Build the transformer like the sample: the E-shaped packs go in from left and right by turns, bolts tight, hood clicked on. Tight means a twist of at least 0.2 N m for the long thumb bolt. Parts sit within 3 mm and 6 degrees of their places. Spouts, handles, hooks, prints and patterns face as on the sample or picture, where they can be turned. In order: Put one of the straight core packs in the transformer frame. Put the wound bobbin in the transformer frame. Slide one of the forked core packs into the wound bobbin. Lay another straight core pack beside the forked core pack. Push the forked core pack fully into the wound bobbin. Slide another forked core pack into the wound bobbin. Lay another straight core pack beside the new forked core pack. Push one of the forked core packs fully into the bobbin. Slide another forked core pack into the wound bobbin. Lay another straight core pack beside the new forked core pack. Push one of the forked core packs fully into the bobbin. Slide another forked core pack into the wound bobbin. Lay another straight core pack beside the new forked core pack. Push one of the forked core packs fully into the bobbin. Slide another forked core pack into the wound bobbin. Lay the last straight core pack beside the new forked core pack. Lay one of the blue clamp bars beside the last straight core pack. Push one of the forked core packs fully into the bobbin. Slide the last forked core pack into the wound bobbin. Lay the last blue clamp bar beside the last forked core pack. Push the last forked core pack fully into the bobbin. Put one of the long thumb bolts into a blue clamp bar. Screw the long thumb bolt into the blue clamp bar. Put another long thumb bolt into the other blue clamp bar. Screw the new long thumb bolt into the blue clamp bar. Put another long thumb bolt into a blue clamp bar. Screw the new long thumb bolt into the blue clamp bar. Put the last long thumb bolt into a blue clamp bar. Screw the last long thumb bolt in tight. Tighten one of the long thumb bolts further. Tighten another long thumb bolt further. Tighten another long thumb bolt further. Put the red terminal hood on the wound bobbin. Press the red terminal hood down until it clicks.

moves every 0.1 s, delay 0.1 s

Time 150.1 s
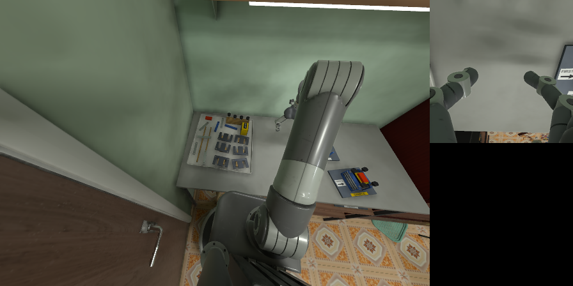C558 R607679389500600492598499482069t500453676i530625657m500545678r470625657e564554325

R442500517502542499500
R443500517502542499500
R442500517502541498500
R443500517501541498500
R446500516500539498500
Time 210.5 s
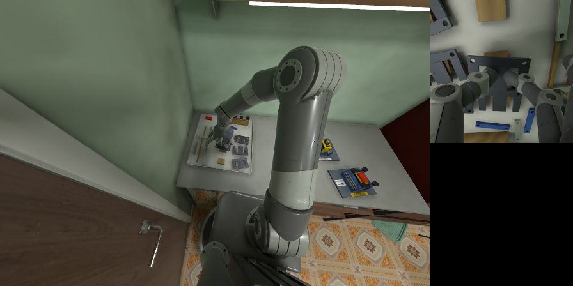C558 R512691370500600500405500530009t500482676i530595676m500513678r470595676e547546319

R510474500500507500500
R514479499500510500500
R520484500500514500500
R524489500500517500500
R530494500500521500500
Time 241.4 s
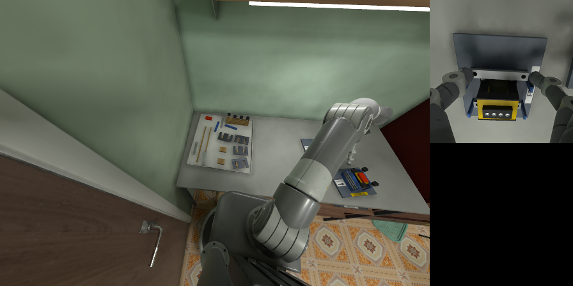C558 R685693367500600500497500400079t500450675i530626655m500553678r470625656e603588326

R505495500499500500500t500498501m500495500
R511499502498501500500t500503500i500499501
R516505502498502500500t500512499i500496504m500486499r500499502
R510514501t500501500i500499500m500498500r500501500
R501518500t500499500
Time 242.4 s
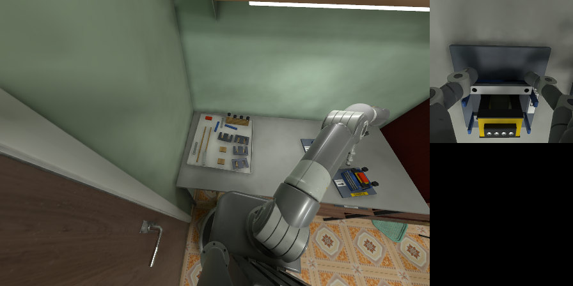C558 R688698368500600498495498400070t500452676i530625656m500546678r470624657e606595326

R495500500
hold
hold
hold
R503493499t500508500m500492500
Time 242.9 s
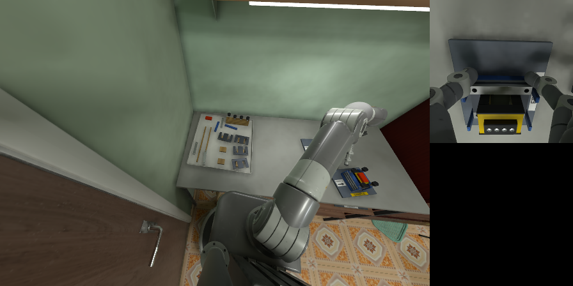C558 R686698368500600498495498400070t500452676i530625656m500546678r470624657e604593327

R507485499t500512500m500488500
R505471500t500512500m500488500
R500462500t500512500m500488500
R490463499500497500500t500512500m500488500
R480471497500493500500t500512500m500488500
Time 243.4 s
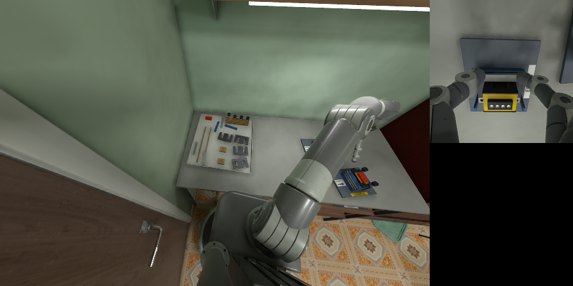C558 R687685368500600498495498400043t500465676i530625656m500531678r470624658e604588325

R466483495500489500500t500505500m500497500
R452493493499485500500t500514496i500496503m500479493r500498501
R442498492499481501500t500503500i500500501m500497500r500501499
R438500491500479501500t500502500m500498500r500501499
R437500490500479500500t500513496i500497503m500484494r500501499
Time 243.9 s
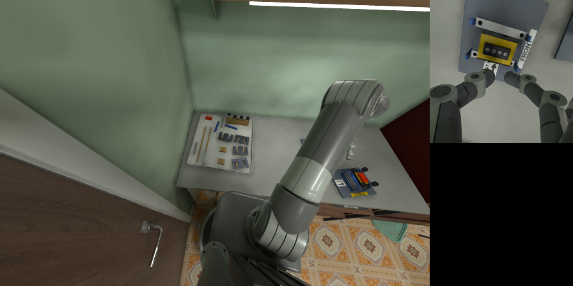C558 R663678364501600499523499403014t500478675i530623658m500516676r470621660e587566324

R437500490499479500500t500501501i500501499m500502501r500503497
R436500491499479501500t500506498i500498502m500492497r500501499
R437500491499479501500t500495502i500503498m500511504r500505496
R438500490499479501500
R437500490499479501500m500508503
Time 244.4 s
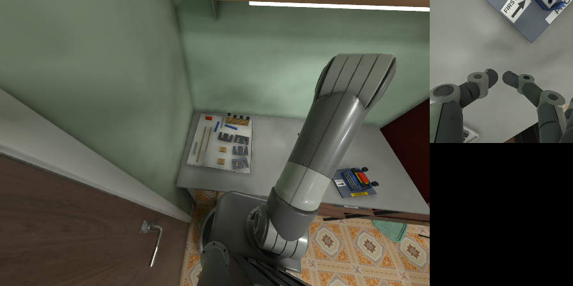C558 R628679359502600500561499420009t500482674i530624657m500514676r470622659e568547316

R436500491499479501500
R437500491499479501500
R437500491500479501500i500502498
R438500490500479501500
R438500490499479501500
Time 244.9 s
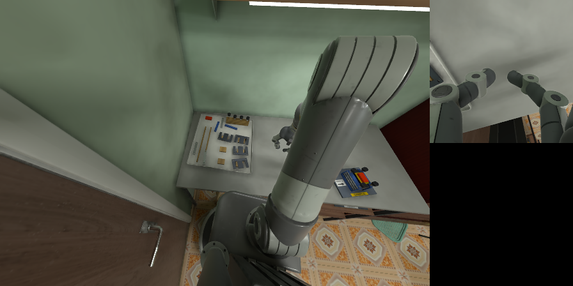C558 R592679354501600500588499452017t500479675i530623658m500519678r470625657e553535304

R437500491499480501500
R437500491500480501500
R438500490500479501500
R442500491499480501500
R446502492499482501500
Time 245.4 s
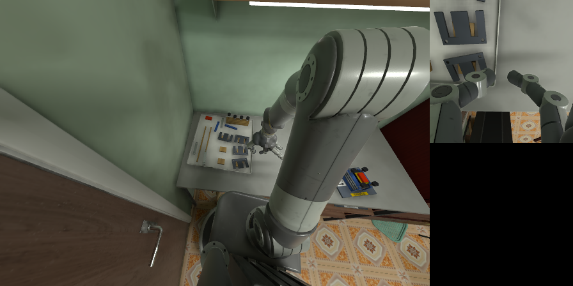C558 R557679349501600500600499490017t500479675i530623659m500519678r470625657e542530294

R459509494500486501500
R473516496500491501500
R487520498500496501500
R495518499500499501500
R499511499
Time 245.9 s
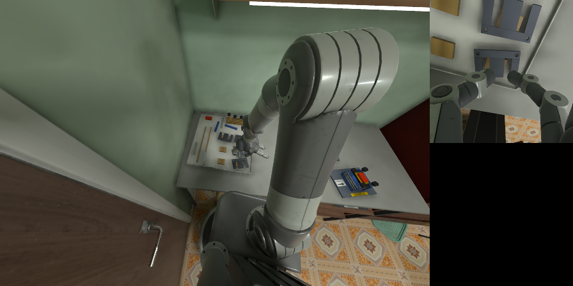C558 R540686346501600500600499510017t500479675i530623659m500519678r470625657e536531296

hold
hold
hold
R500506499
R500513498
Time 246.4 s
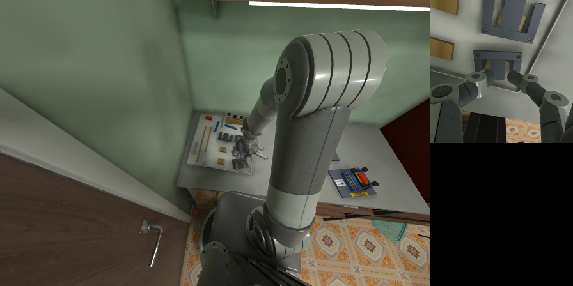C558 R540688346500600500600500510017t500479675i530623659m500519678r470625657e536532298

R499520497500499500500
R499524497
R499521497
R500514499
R500506501
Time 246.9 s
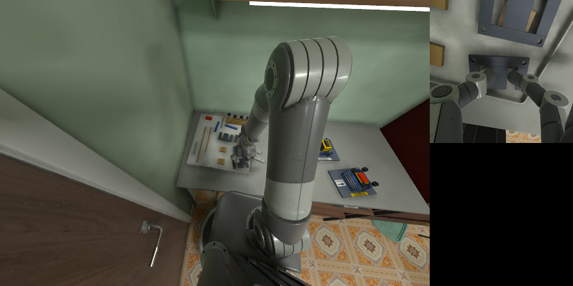C558 R540699345500600500599500510017t500479675i530623659m500519678r470625657e536538307

R500502502
hold
Rt500499501
hold
R500500500
Rt500503500i500502498m500496500
Rt500505500
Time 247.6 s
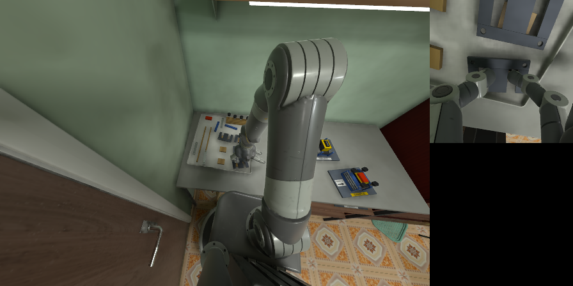C558 R540700345500600500599500510017t500479676i530623659m500519678r470625657e536539309

Rm500495500
Rt500505500m500495500
Rt500499500m500496500
Rt500501499m500498499r500499500
Rt500505498i500501499m500492497r500497503
Rt500510496i500496503m500487494r500493506
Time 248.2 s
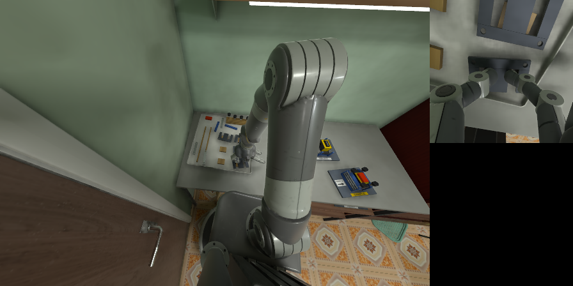C558 R540700345500600500599500510009t500482676i530622659m500514678r470625657e536539309

Rt500511496i500493506m500484493r500493506
Ri500492506r500492506
Ri500494504r500492506
Ri500495503r500492506
Ri500494504r500492505
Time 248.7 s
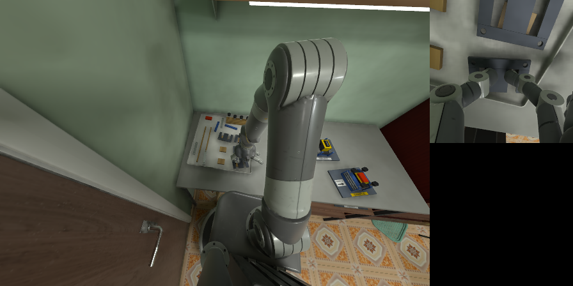C558 R540700345500600500599500510009t500482676i530612667m500514678r470615665e536539309

Ri500492505r500492505
R500500500r500492505
R500497500r500492505
R500495500i500497501r500493504
R500496500
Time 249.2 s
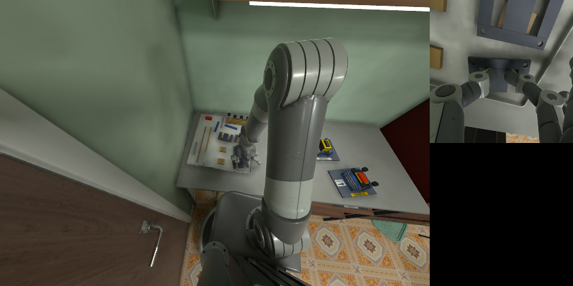C558 R540699345500600500599500510009t500482676i530603673m500514678r470603673e536538309

R500498500i500497501
Ri500496502r500498501
Ri500495502
R500498500
R500496500
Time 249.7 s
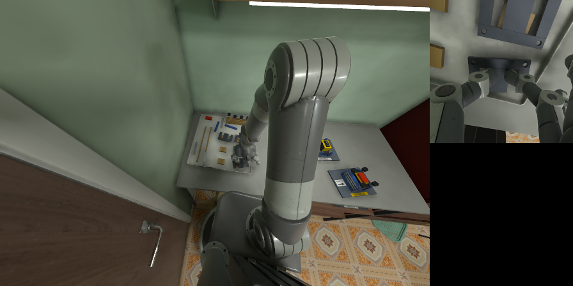C558 R540698345500600500599500510009t500482676i530597675m500514678r470598675e536538308

R500493500
R501487500
R503481500500499500500
R506478501500498500500
R510479502500497500500
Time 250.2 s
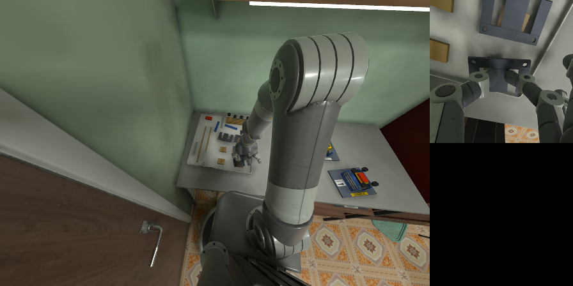C558 R541692345500600500599500511009t500482676i530595676m500514678r470598675e536535303

R515483504500495500500e513493488
R520487505500493500500
R526492506499490500500
R531497506499489500500
R537499508500487500500
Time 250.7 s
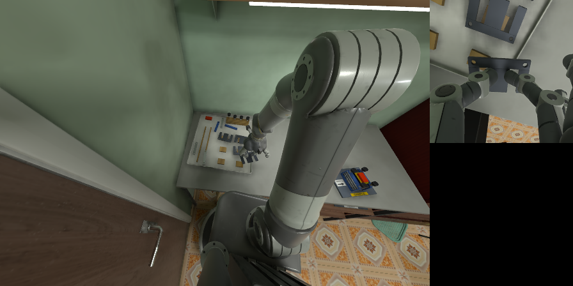C558 R552685348500600500597500525009t500482676i530595676m500514678r470598675e542531297

R543499510500484500500
R549499510500482500500
R555499512500480500500
R559500513500479500500
R561500514501478500500
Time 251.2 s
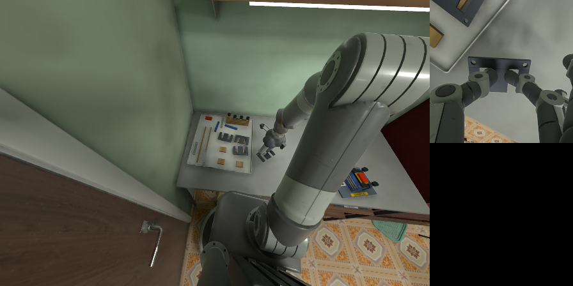C558 R579684354500600499583500556009t500482676i530595676m500514678r470598675e556534301

R562500514501478499500
R562499513500478499500
R561499513500477500500
R561499513500477500500
R559499513501479499500
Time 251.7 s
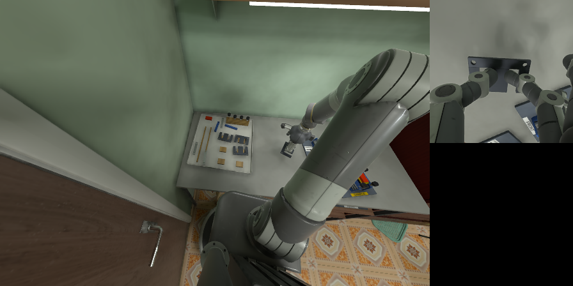C558 R613685361499600499551501586009t500482676i530595676m500514678r470598675e576542305

R555499513501480499500
R548499510500482499500
R543500509500484500500
R537500508501487500500
R531499507501489499500
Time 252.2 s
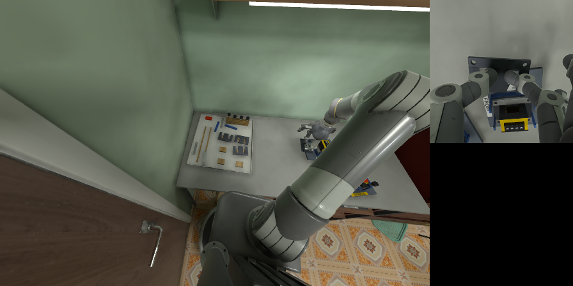C558 R641685367499600499518501598009t500482676i530595676m500514678r470598675e593552307

R524499505500491499500
R519499505500493499500
R513499503501495499500
R507499501501497500500
R502499500
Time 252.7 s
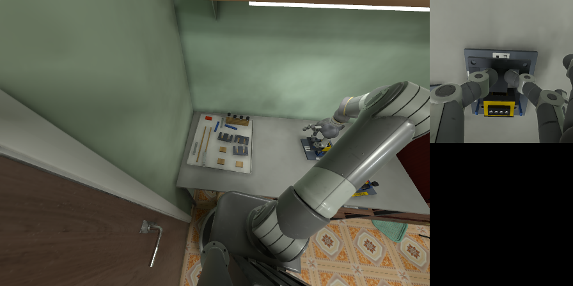C558 R652685370500600500504500600009t500482676i530595676m500514678r470598675e600559307

hold
R500499501
hold
R500500500
R500505500500501500500
R499510501500502500500
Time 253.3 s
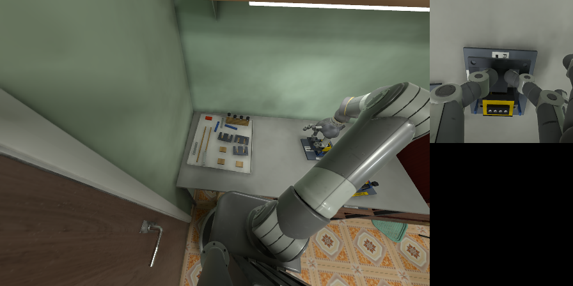C558 R653685370500600500503500600009t500482676i530595676m500514678r470598675e600559307

R498515502500503500500
R498517502500504499500
R501513501
R504505500
R506501499500500500500
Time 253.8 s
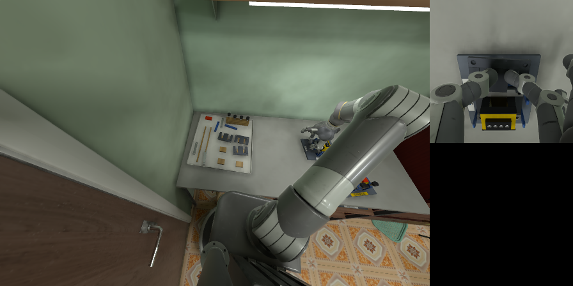C558 R652692371501600500508500600009t500482676i530595676m500514678r470598675e602563310

R505500499
R502500501
R500499502
R500498502
hold
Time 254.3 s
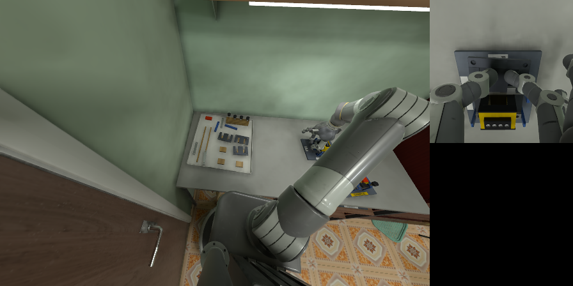C558 R654693371500600500508500600009t500482676i530595676m500514678r470598675e603565311

R502499501500498500500
R503500500500496500500
R504500499500496500500
R505500499500497500500
R506500500
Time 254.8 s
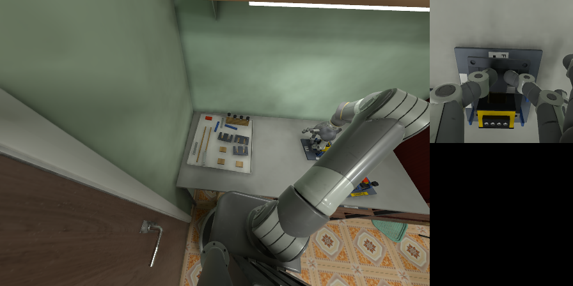C558 R655693371500600500505500600009t500482676i530595676m500514678r470598675e604565310

R506500500
R506499500
R505499500
hold
hold
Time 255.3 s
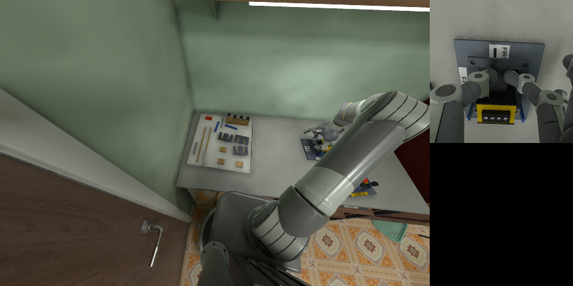C558 R659693370500600500503500600009t500482676i530595676m500514678r470598675e605567310

hold
hold
R503499500
R506499500
R508500499
R508500499
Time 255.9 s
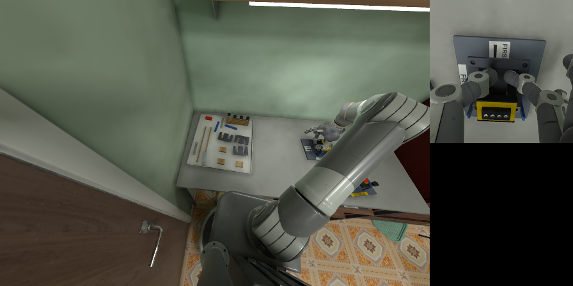C558 R660693370500600500503500600009t500482676i530595676m500514678r470598675e606568310

R506500499
R505500499
hold
hold
hold
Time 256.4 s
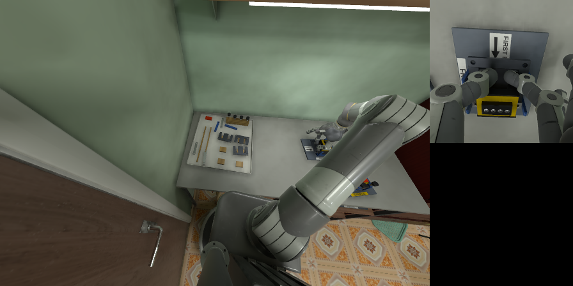C558 R663693370500600500503500600009t500482676i530595676m500514678r470598675e607569310

Rt500496499i500507496m500504500r500507496
Rm500503500
Ri500507496r500507496
R500500500t500494499i500507496r500507496
Rt500493500i500507496r500507496
Rt500495501i500507496r500507496
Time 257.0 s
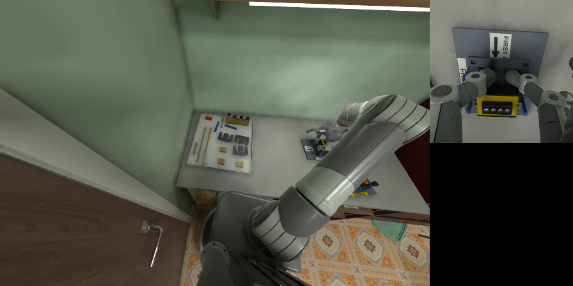C558 R663693370500600500503500600015t500478675i530603671m500516678r470606671e607569310

Ri500507496r500507495
Ri500507496r500506495
Ri500507495
Ri500507495r500506495
Ri500506495r500506495
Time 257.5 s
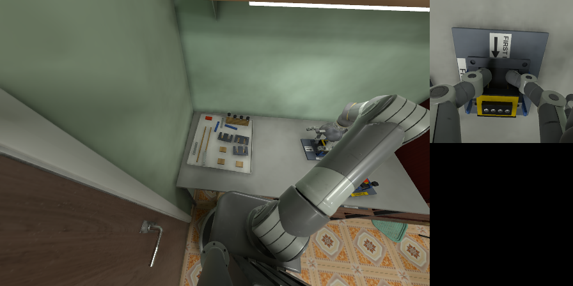C558 R663693370500600500503500600020t500473676i530614665m500517678r470615664e607569310

Ri500506495r500506495
Rt500501500i500507495m500507500r500506495
R498497500
R493495499
R482497499500502500500m500504500
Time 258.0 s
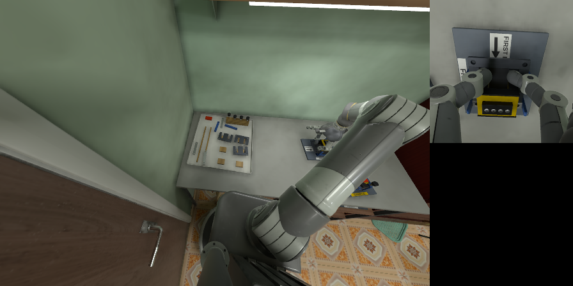C558 R663693370500600500503500600024t500474676i530624657m500520678r470624658e607569310

R474501499500503500500m500501500
R479507500500502500500
R489513499500501500500
R500511499
R506506500
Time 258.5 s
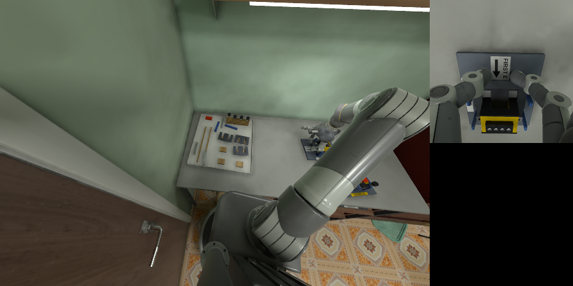C558 R654695370501600500507500600027t500474676i530625657m500524678r470624657e603565311

R509502500
R509501499
R507499499
hold
hold
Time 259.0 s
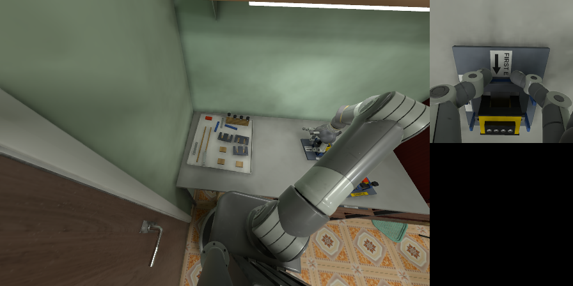C558 R657697369500600500507500600026t500474676i530625657m500524678r470624657e605568311

hold
R496494501t500496500m500505500
R492487501t500487500m500513500
R489483500500498500500t500479500m500521500
R487485500500495500500t500479500m500520500
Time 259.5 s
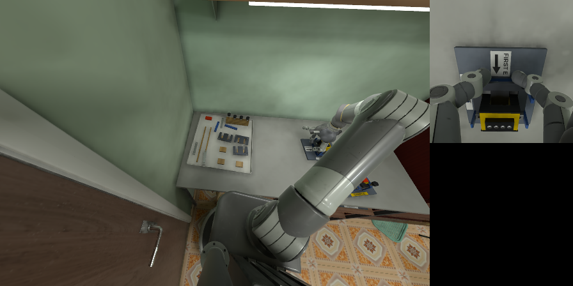C558 R656694370500600500506500600034t500471676i530625657m500528678r470624657e604565310

R476492500500489500500
R461498500499482500500m500507500
R446500500499475500500
R438499501500471501500
R436499500500470501500
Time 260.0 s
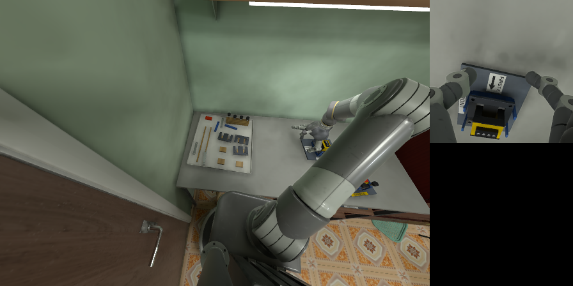C558 R638690370501600500479500598074t500450676i530625657m500548678r470624657e596556308

R436500500500470500500
R435500500499470500500
R434500500499470501500
R435500500500470501500
R436500500500470501500
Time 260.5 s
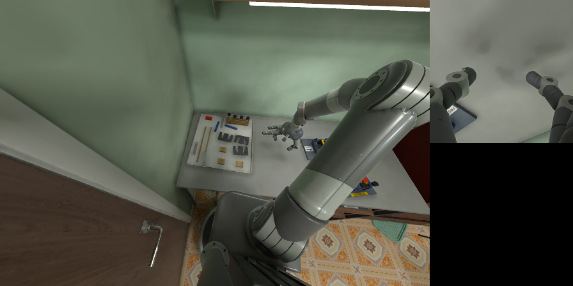C558 R602690370501600500428500569075t500450676i530625657m500548678r470624657e585547306

R436500501499470500500
R436500501499470500500
R435500500500470501500
R435500500500470501500e485500507
R436500500500470501500
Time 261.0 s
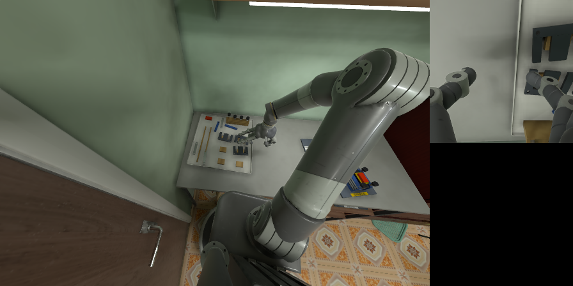C558 R565690370501600500401501516075t500450676i530625657m500548678r470624657e573543309

R435500501500470501500
R436500500500471500500
R436500500500471500500
R436500500500470501500
R435500500500469501500
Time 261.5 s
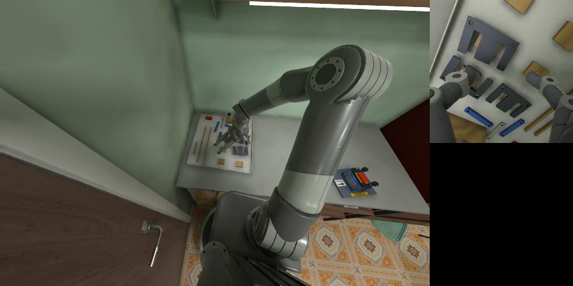C558 R529690370501600500409501459075t500450676i530625657m500548678r470624657e562545316

R436500500500470501500
R436500500500471501500
R436500500500470500500
R437500501500470500500
R441500501500473501500
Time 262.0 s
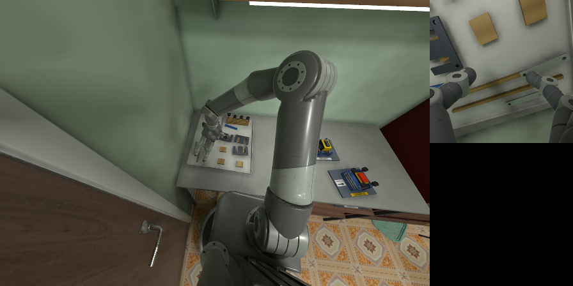C558 R493690370501600500448500415075t500450676i530625657m500548678r470624657e548552326

R449500500500477501500
R464500500500483500500
R478500500500490501500
R491500500500496501500
R499499500
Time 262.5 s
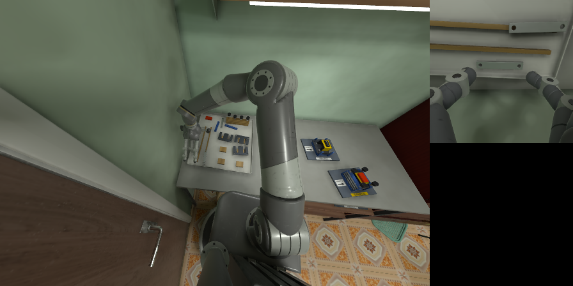C558 R469690371501600499485499401075t500450676i530625657m500548678r470624657e536560332

hold
hold
R500507500
R501514499501499500500
R501522499
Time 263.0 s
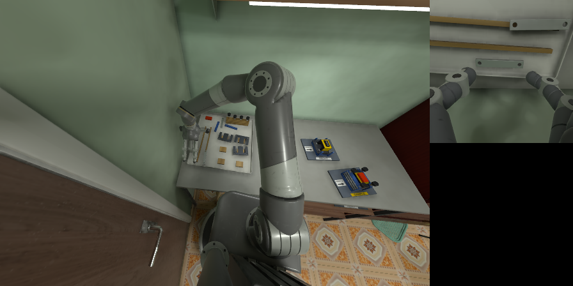C558 R468692371500600500485500401075t500450676i530625657m500548678r470624657e535561332

R501525499
R501521500
R500513499
R500505499
hold
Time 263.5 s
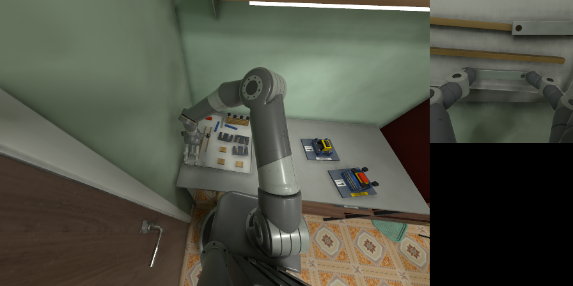C558 R468702370500600500486500401075t500450676i530625657m500548678r470624657e533567336

hold
R501501500t500503500i500501498m500492500r500502498
Rt500513500
Ri500502498m500492500
Ri500500501m500492500
R500501500m500491499
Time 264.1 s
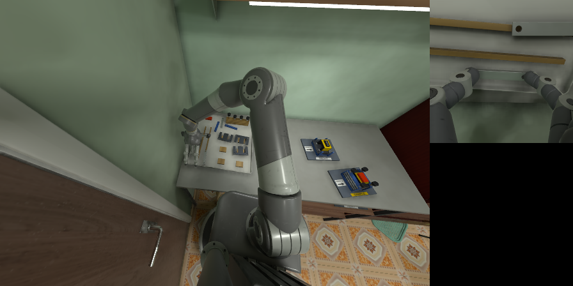C558 R468702371500600500486500401067t500455676i530626655m500545678r470626655e533567336

Ri500500501m500490499
hold
Ri500501499
Ri500503497
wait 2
R500497499
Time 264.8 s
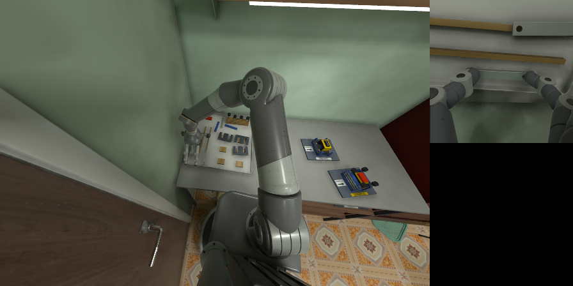C558 R468702371500600500486500401067t500455677i530627655m500546679r470626655e533567336

R500493499
R500494500
hold
hold
R500494500
